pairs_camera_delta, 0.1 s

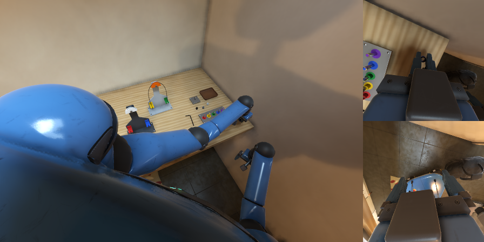R 370 248 770, 2 53 85, 74 56 -37, 94. L 387 -13 852, 32 34 88, 59 66 -47, 15. Camera 1545, 0 -57 -82

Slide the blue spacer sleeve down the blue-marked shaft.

R: position x=+0 y=+0 z=+0 | L: position x=-33 y=-28 z=+2 rotation rx=-0.1 ry=-0.1 rz=+0.0 grip=-15
